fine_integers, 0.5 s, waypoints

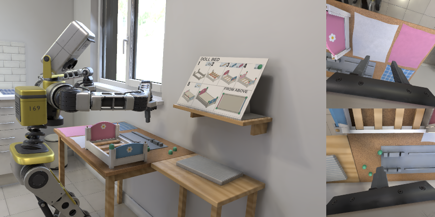R 544 -87 195, 13 3 -99, -22 98 0, 0. L 348 320 242, 9 0 -100, -1 100 0, 60. Base. Camera -316 -1362 547, 60 78 -18, 80 -60 6
54436,-8667,19504,-3272,29867,230,0,34778,32009,24155,-173,30538,-16,6032,0,0,0

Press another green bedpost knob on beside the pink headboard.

54624,-8635,18221,1337,30185,160,1500,34780,32008,24155,-173,30538,-15,6032,17,0,-1
